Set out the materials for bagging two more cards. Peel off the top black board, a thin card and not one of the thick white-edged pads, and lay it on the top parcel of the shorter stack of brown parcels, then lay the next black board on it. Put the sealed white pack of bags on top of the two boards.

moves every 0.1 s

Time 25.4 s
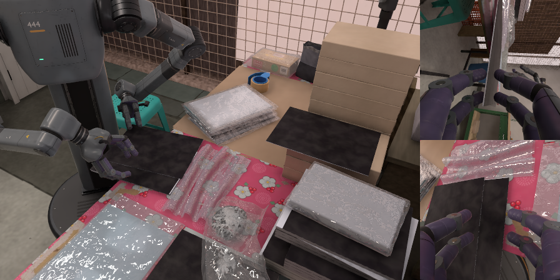C538 R422702464562577515480534408059t522460676i522539676m478539675r478461676e286681491 L414724545533518407506402483010t522515676i522485676m478485676r478516676e476648594

R481479458e495494480 Lt500495500i500506500m500505500r500496500
R481479458e496493481 Li500506500m500505500r500496500
R480479458e497493481 Lt500495500i500506500m500505500r500496500
R481479459e498493480 Lt500495500i500501499m500505500r500496500
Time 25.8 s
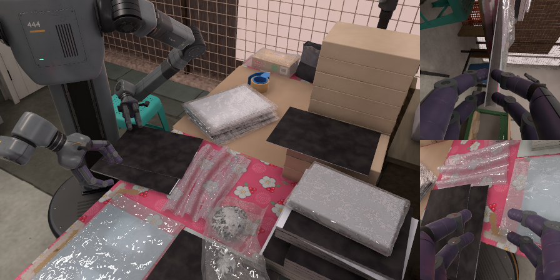C538 R413693445562577515480535408059t522460676i522539676m478539675r478461676e284678483 L414724545533518407506402483000t522510676i522491677m478490676r478512676e476648594

R482480462e499492481 Lt500498500m500505500r500496500
R486485469e499493485 Lt500501499i500499499m500501499r500496500
R490490479e500495490 Lm500501499r500495500
R495495490 Lt500489495i500515494m500516493r500487494
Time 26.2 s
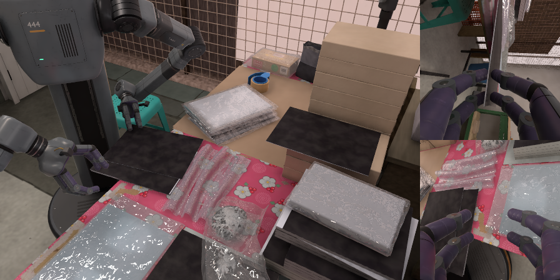C538 R408687433562577516480535408059t522460676i522539676m478539675r478461676e284676476 L414724545533518407506402483001t522510675i522489676m478490677r478509676e476648594

R499498497 Lt500479490i500529485m500530484r500474485
Lt500473486i500538477m500540475r500465477
hold
hold
L500488500
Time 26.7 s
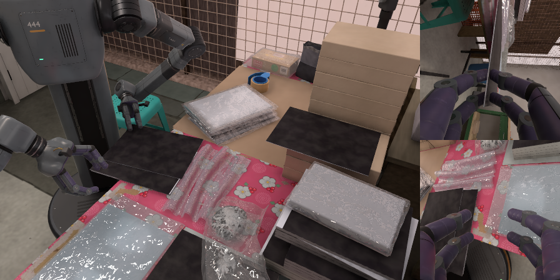C538 R408686433562577515480535408059t522460676i522539676m478539675r478461676e284675476 L414724545534518407505402483000t522506675i522492675m478492676r478507675e475648594

L501475498
L502466497500501500500
L503460495498502500500
L504457493495505500500
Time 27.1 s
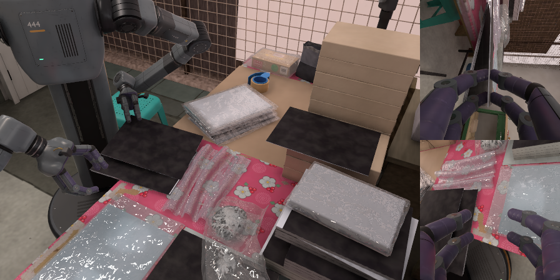C538 R408686433562577515480534408059t522460676i522539676m478539675r478461676e284675476 L415710543532518407506402483000t522506675i522492675m478493676r478507675e482641593

L506457491492509500500
L508462490489512501500
L509467488488514501500m500536477
L512469487487515501500
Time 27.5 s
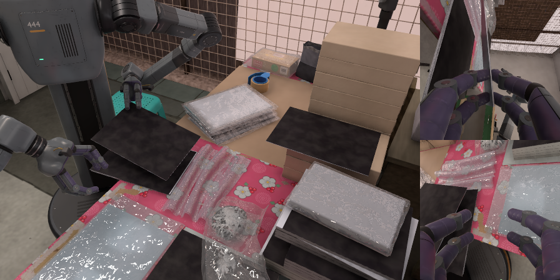C538 R408686433562577515480534408059t522460676i522539676m478539675r478461676e284675476 L417693539516506401506400495000t522507675i522492675m478494675r478508675e494630586

L516471485487515501500
L525474482488515500500
L535477478490515500500
L542481476492514500500
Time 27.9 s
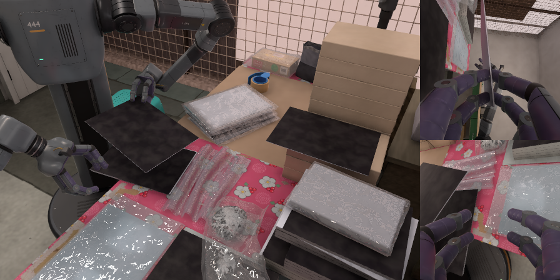C538 R408686433562577515480534408059t522460676i522539676m478539675r478461676e284675476 L428680531493490401508401509000t522507675i522492675m478494675r478508675e505613573

L546486477494511499500
L548490478495508499500
L549492479497506498500
L550494479499504497500
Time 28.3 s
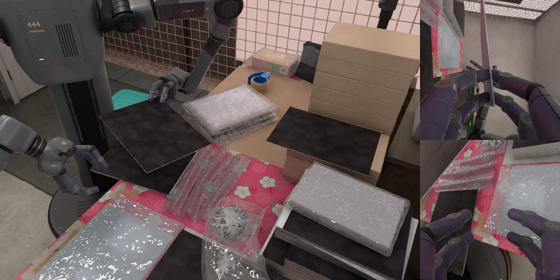C538 R408686433562577515480534408059t522460676i522539676m478539675r478461676e284675476 L448675521478485404508401514000t522507675i522492675m478494675r478508675e510593561

L550495480500502497500
L550495482500501496500
L550494483501500495500t500474485m500535478
L550493484501498495500
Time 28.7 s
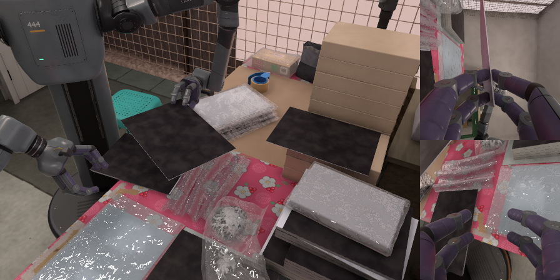C538 R408686433562577515480534408059t522460676i522539676m478539675r478461676e284675476 L470673513473488404502401512000t522507675i522492675m478494675r478508675e509579553

L550492484501496495500
L550490486502495494500
L550488489502495494500
L550485491502494493500
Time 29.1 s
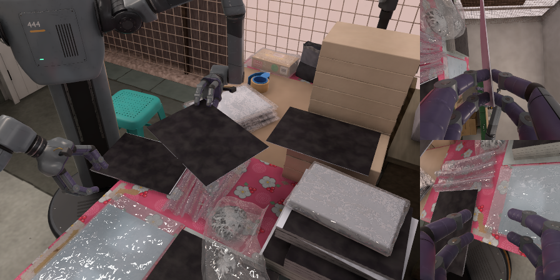C538 R408686433562577515480535408059t522460676i522539676m478539675r478461676e284675476 L492668506477494403493401508000t522506675i522492675m478493675r478508675e506568549

L550483492502492493500
L549481495501491493500
L548480500501490493500e490481507
L547479504501490494500e490483508
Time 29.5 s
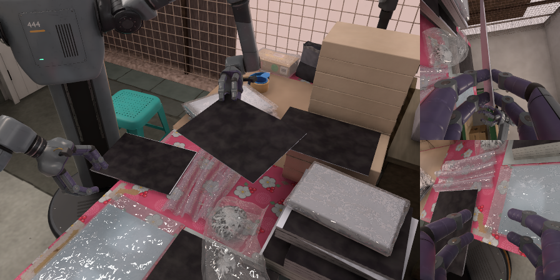C538 R408687433562577515480535408059t522460676i522539676m478539675r478461676e284676476 L514660504488499401482402503000t522506675i522492675m478493675r478508675e502559548

L547479509500489495500e493487503
R500500500 L546481514500489497500e494491510
L546486519500490500500e496496519
L545494525499491504500
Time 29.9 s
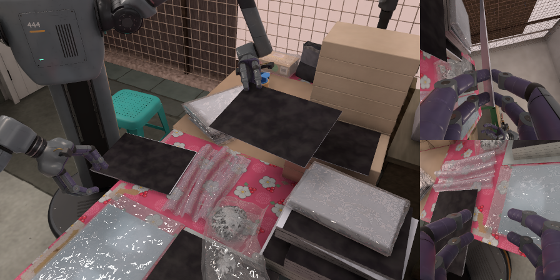C538 R408687433562577515480535408059t522460676i522539676m478539675r478461676e284675476 L535652509502501400478402499000t522506675i522492675m478493675r478508675e499554552

L544502528498491508500
L541512529498493511500
L538517529499495512500
L529516524499496510500
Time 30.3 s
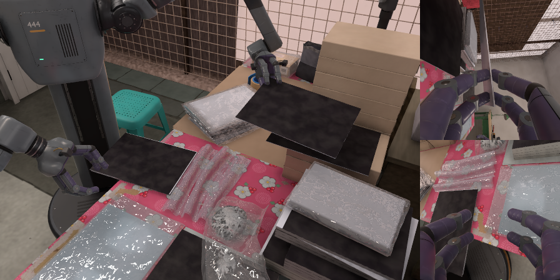C538 R408687433562577515480535408059t522460676i522539676m478539675r478461676e284675476 L554655522510501401493400499000t522506675i522492675m478493675r478508675e503563558

L520511517499496507500
L509506509
L502502503
hold
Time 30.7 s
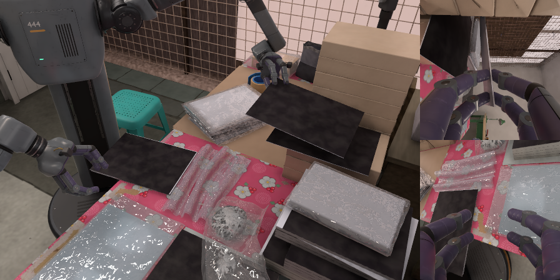C538 R408686433562577515480534408059t522460676i522539676m478539675r478461676e284675476 L560658526513501401500400499000t522506675i522492675m478493675r478508675e504568559

Lt500473484m500535479r500466479
L500502500
L503509501
L505518501499500500500
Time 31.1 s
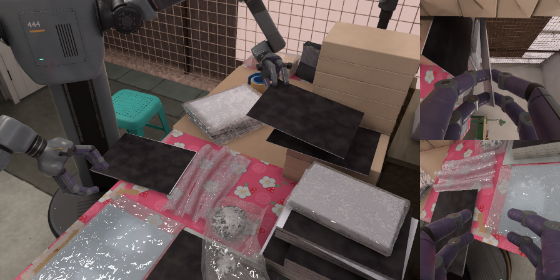C538 R408686433562577515480535408059t522460676i522539676m478539675r478461676e284675476 L560660526514501401500400499000t522506675i522492675m478494675r478508675e505569560

L508527501
L509532502
L506532502
L502529501
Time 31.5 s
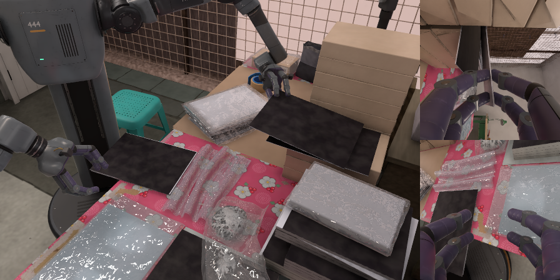C538 R408686433562577515480534408059t522460676i522539676m478539675r478461676e284675476 L564673527513500401500400500000t522506675i522492675m478493675r478508675e508582563

L500523500
L499518499
L500515499
L500512500t500479488i500528484m500527485r500473485
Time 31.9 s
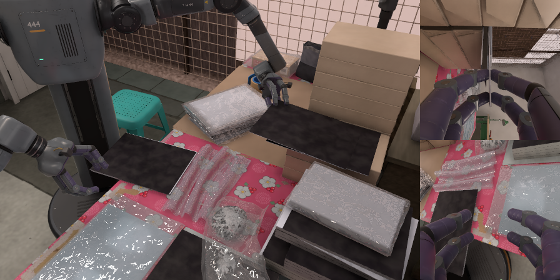C538 R408686433562577515480534408059t522460676i522539676m478539675r478461676e284675476 L564682527513500401500400500000t522506675i522492675m478493675r478508675e509591564

L500507500t500493497i500510496m500510496r500491496
Lt500501500i500499500m500499500r500501500
L500500500t500502500i500498500m500499500r500502500
Lt500503500i500497500m500498500r500503500
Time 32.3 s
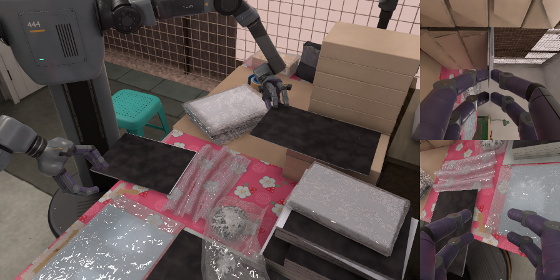C538 R408687433562577515480535408059t522460676i522539676m478539675r478461676e284675476 L564684527514500401499400500000t522509676i522490676m478491676r478510676e509592565

Lt500503499i500496499m500497499r500504499
Lt500507500i500493500m500492499r500507500
Li500495500m500492499r500505500
Lm500494500r500504501
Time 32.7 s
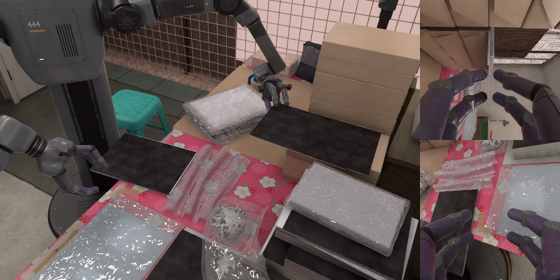C538 R408687433562577515480534408059t522460676i522539676m478539675r478461676e284675476 L564684527514500401500400500012t522515675i522484675m478485675r478515675e509592565

Lm500498501
hold
Lm500501500
Lm500501500
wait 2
L491499507t500503500i500497500m500498500r500503500
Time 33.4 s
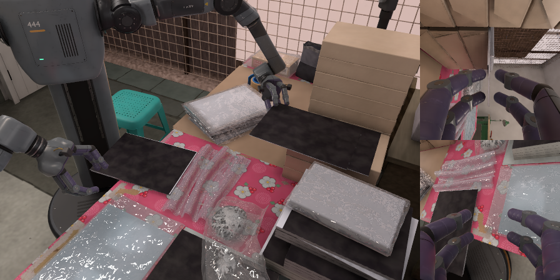C538 R408687433562577515480535408059t522460676i522539676m478539675r478461676e284675476 L563684527514500401500400500014t522517676i522484676m478483676r478517676e509592565

L481500514
L473500519
L468499520
L466497505501498500500m500499500
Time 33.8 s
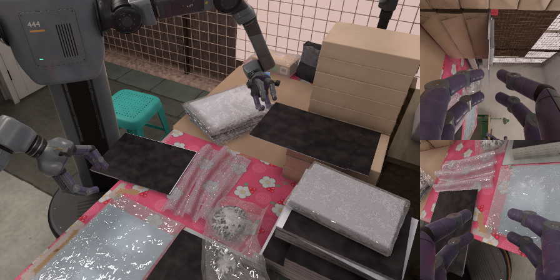C538 R408686433562577515480534408059t522460676i522539676m478539675r478461676e284675476 L551684535515501401500400499019t522519676i522481676m478481676r478519676e509590564

L467495486502495500500
L469493469503493501500
L472491460503492501500
L476491461503493501500
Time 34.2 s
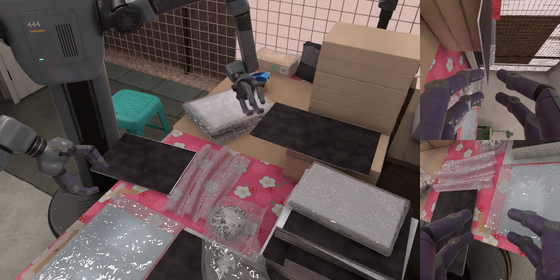C538 R408687433562577515480535408059t522460676i522539676m478539675r478461676e284675476 L538681521527505404501400495019t522519676i522481676m478480676r478519676e507576561

L481493466502495501500
L495496475501497500500
L508499484501499500500
L516500488
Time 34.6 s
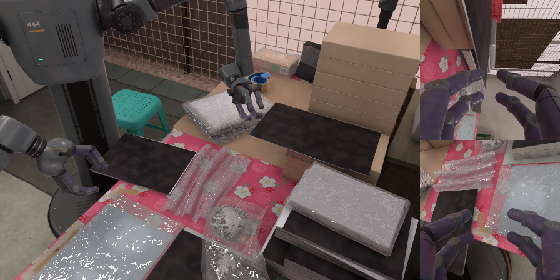C538 R408686433562577515480534408059t522460676i522539676m478539675r478461676e284675476 L538679511531507405502400493019t522519676i522481676m478480676r478519676e505570559

L519499488
L521499487
L523499486
L524500487
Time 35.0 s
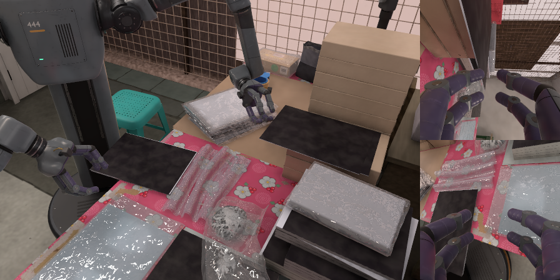C538 R408686433562577515480534408059t522460676i522539676m478539675r478461676e284675476 L547679505530507405502400493019t522519676i522481675m478480676r478519676e505571559

L524500487
L523500487i500499501
L522500486
L520500488
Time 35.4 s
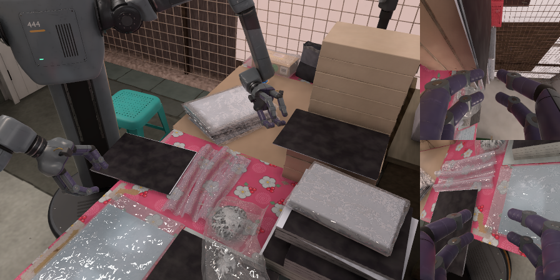C538 R408687433562577515480534408059t522460676i522539676m478539675r478461676e284675476 L558679499530507405502400493020t522519676i522481676m478480676r478519676e506573560

L517499490
L510499494
L503500498
hold
Li500499500
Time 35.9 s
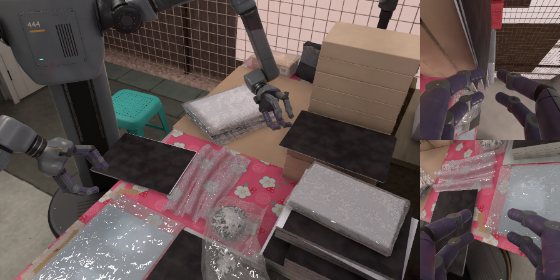C538 R408687433562577515480534408059t522460676i522539676m478539675r478461676e284675476 L561679497530507405502400493019t522519676i522481676m478480676r478519676e506574560

R500498500 L498500500t500504500i500495500m500496500r500505500
R500489500 L491497500501499499500t500513500i500486500m500487500r500513500
R500479500 L482495497503498498500t500521500i500479500m500479500r500521500
R499473500 L479500479508496495500t500525500i500474500m500474500r500526500
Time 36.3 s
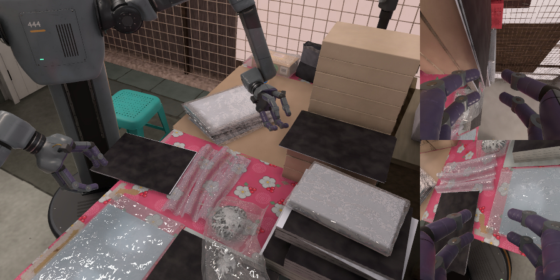C538 R408682433562577515480534408059t522460676i522539676m478539675r478461676e284675473 L558678497532509406501400491042t522531676i522470676m478470676r478530676e505571559

R499471500e508497488 L479508460512494492500t500526500i500473500m500472500r500528500
R500472499e510498489 L480510451514493492500t500527500i500472500m500472500r500528500
R501478500 L479508451515494494500t500527500i500472500m500472500r500528500
R500487500 L478504451516496497500t500527500i500472499m500472499r500528499
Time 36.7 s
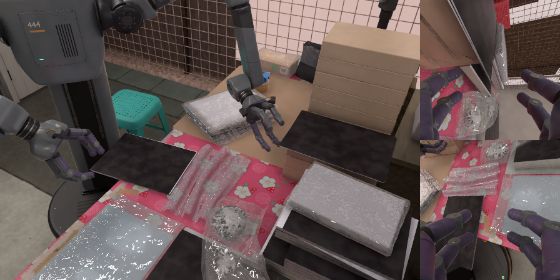C538 R408670433562577515480534408059t522460676i522539676m478539675r478461676e288673469 L549683478543523413491405471109t522565676i522437677m478437677r478563677e504565558

L478500451517497499500t500521500i500476499m500476499r500523499e493482491
L481495451518498500500t500512500r500515499e492479488
L486490452519500501500t500506500e490477485
L494484454519502501500t500504499e487473481
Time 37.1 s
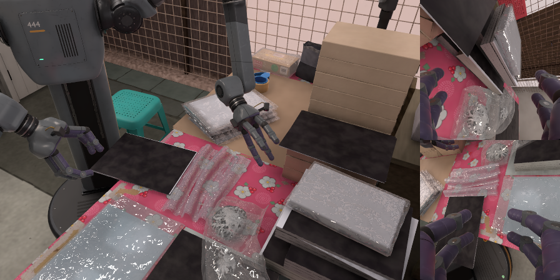C538 R408669433562577515480534408059t522460676i522539676m478539675r478461676e288673468 L541682456546545423492416446151t522586676i522413676m478413676r478587676e500557553

L500480457519503501500e484471475
L506476459518504502500t500501500e483471473
L512472461518505501500t500499500e483476474
L519470464518506500500e488485481
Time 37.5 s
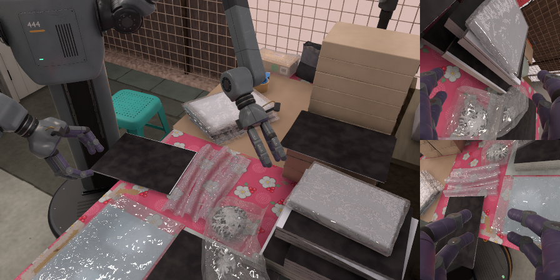C538 R408669433562577515480534408059t522460676i522539676m478539675r478461676e288673468 L544672438541565436489434425151t522588676i522413676m478413676r478587676e493545541

L523470466517507500500
L526470469517507500500
L528471472517508500500
R500500500 L529472474516509499500
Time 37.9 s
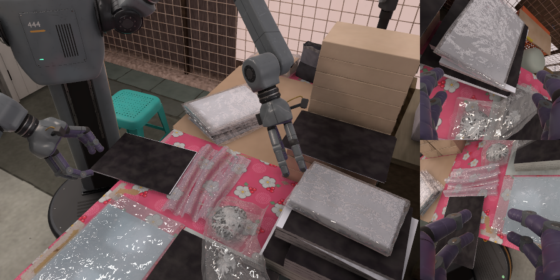C538 R408669433562577515480534408059t522460676i522539676m478539675r478461676e288673468 L555660424535580451480456413151t522587676i522413676m478413676r478587676e493545534

L530474477515509499500
L531477480515510499500
L530480483515511499500
L527485485514512499500
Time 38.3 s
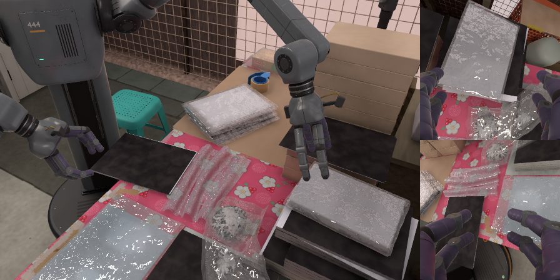C538 R408669433562577515480534408059t522460676i522539676m478539675r478461676e288673468 L568650416529590467465478409151t522587676i522413676m478413676r478587676e496553522

L524489488513512499500
L522492491513512499500
L520495493512513500500
L516497494509511500500
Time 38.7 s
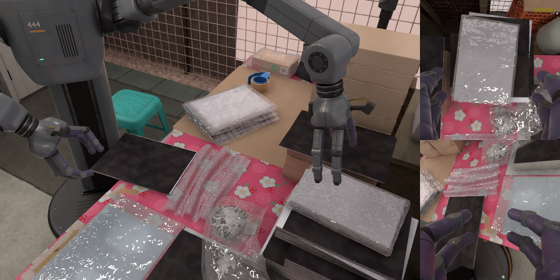C538 R408669433562577515480534408059t522460676i522539676m478539675r478461676e288673468 L578647412523595480447495415151t522587676i522413676m478413676r478587676e497564507

L511498496506507499500
L506498498503504499500
hold
hold
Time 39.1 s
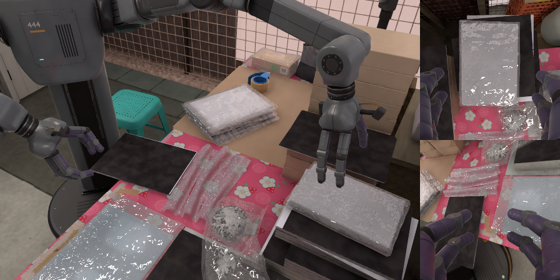C538 R408669433562577515480534408059t522460676i522539676m478539675r478461676e288673468 L581646411522596484441501419151t522587676i522413676m478413676r478587676e497570502

hold
L500500500t500501500r500501500
Lt500505498i500495498m500495498r500505498
Lt500514492i500486493m500486493r500514493
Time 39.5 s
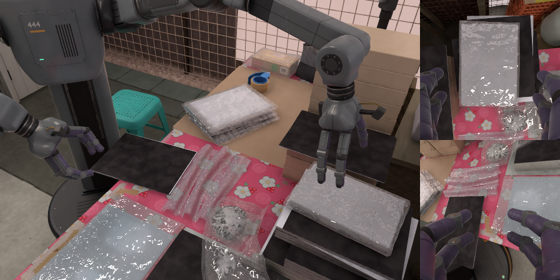C538 R408669433562577515480535408059t522460676i522539676m478539675r478461676e288673468 L581646411523596484441501419151t522589675i522412676m478412676r478589675e497570502

Lt500521485i500477487m500477487r500523487
Lt500522483i500476485m500476485r500524485
Li500483488
hold
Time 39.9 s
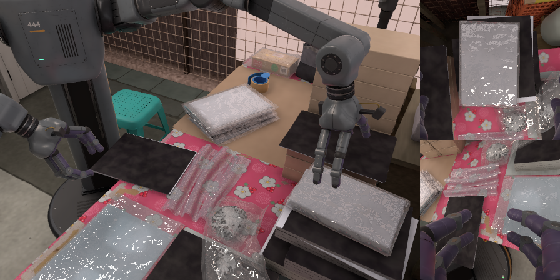C538 R408669433562577515480535408059t522460676i522539676m478539675r478461676e288673468 L581646411523596484441501419151t522614657i522386660m478386660r478614660e497570502

Lt500502498
hold
Lm500499499
R500504500e500504500 L500504500e500505500
R500511500e500511500 L500511500e500511500
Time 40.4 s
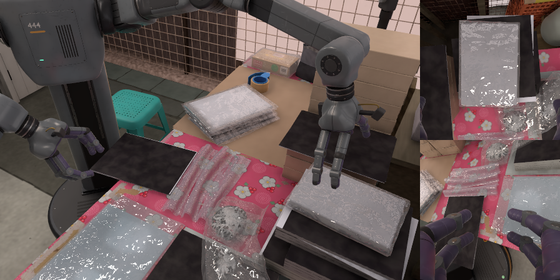C538 R408671433562577515480534408059t522460676i522539676m478539675r478461676e288674468 L581648411523596484441501419151t522615656i522385659m478384659r478615659e497571502

R500518500e500518500 L500518500e500518500
R500523500e499521501 L500523500e500521500
R500526500e498522502 L500526500e501523500
R500524500e499521502 L500524500e501522500
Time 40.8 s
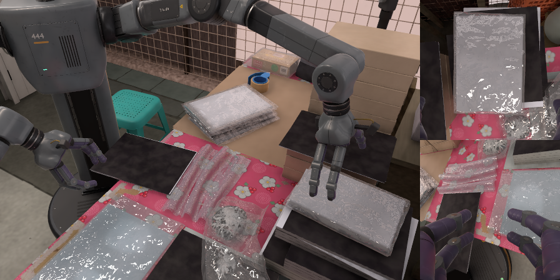C538 R408681433562577515480535408059t522460676i522539676m478539675r478461676e287682468 L581658411523596484441501419151t522615656i522385659m478384659r478615659e497580502

R500521500e500520501 L500520500e500520500
R500518500e500519500 L499518501e500519500
R499519500e500520500 L499519501e500519500
R499519500e500520499 L500519500e500520500
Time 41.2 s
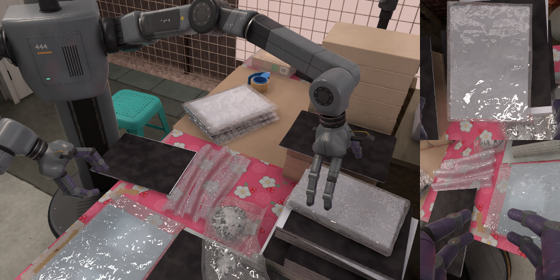C538 R408690433562577515480535408059t522460676i522539676m478539675r478461676e287691469 L581667411523596484441501419151t522615656i522385659m478384659r478615659e497588502

R500519500e500520499 L500519500e500521500
R500517500e501520499 L500518500e500520500
R500513501e503519498 L500513500e499518500
L500505500
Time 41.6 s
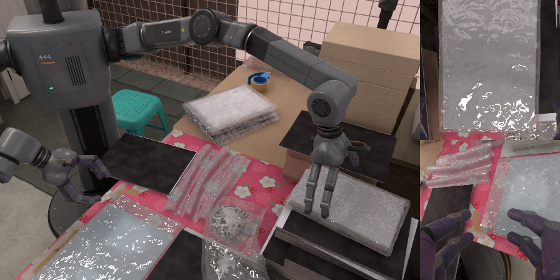C538 R408697433562577515480535408059t522460676i522539676m478539675r478461676e288700468 L581674411523596484441501419151t522615656i522385659m478384659r478615659e497597502

R500501500
hold
hold
hold
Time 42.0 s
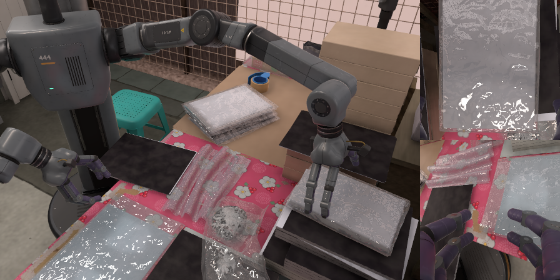C538 R408697433562577515480535408059t522460676i522539676m478539675r478461676e288700468 L581673411523596484441501419151t522615656i522385659m478384659r478615659e497597502

L501506499
L502511498500499500500
L504515497
L504516497
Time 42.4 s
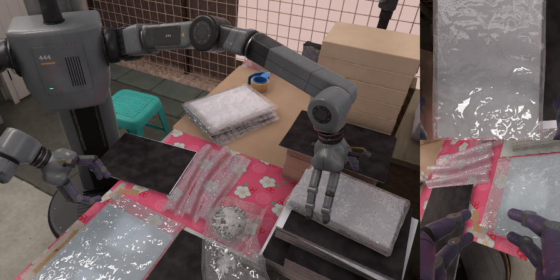C538 R408697433562577515480534408059t522460676i522539676m478539675r478461676e288700468 L582679410523596485442501419151t522615656i522385659m478384659r478615659e497601500

L503514497500499500500
L502511498
L501506499
hold
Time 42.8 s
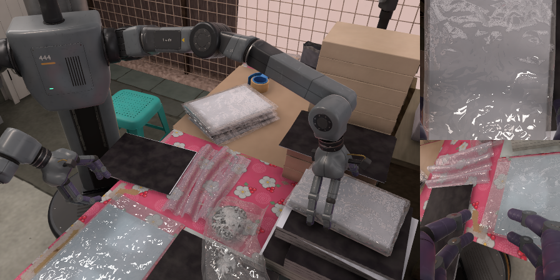C538 R408697433562577515480534408059t522460676i522539676m478539675r478461676e288700468 L583683409523596485443501418151t522615656i522385659m478384658r478615659e497605498

hold
Lt500495504i500505502r500495502
Lt500487511i500513508r500487507
Li500513508r500487507
Lt500491508i500503502r500493505
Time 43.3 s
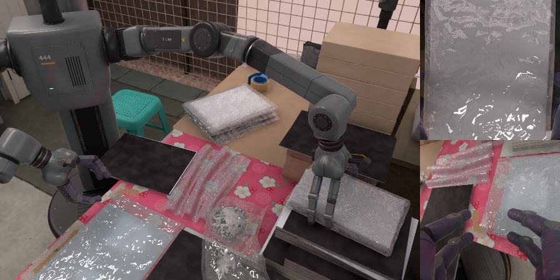C538 R408697433562577515480534408059t522460676i522539676m478539675r478461676e288700468 L583682409523596485443500418151t522605665i522391663m478384659r478608663e497605498

Lt500500499i500505503m500507505r500495503
Lt500491503i500521510m500521512r500481509
L501501500t500481506i500538514m500536517r500465513
Lt500477508i500542515m500538517r500460514
Lm500535516
Li500541514
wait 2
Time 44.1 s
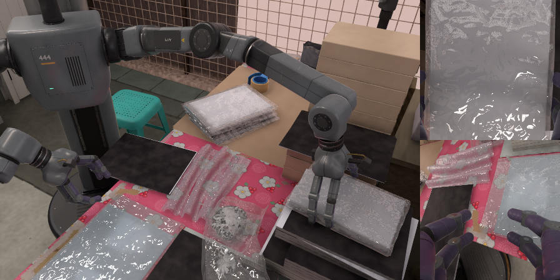C538 R408697433562577515480534408059t522460676i522539676m478539675r478461676e288701468 L583682409523596485443501418151t522603665i522393663m478389661r478605664e497605498

L501491501
L501482503
L501474504
L500472504m500533515
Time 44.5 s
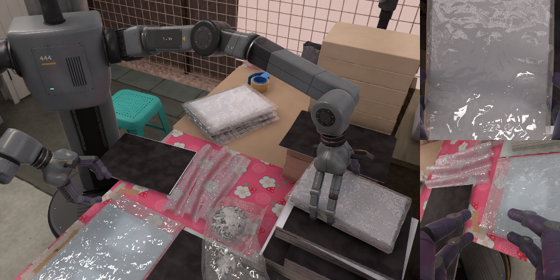C538 R408697433562577515480535408059t522460676i522539676m478539675r478461676e288701468 L584679410522596485442501418151t522603665i522393664m478389661r478605664e497603499

L499477503
hold
hold
hold
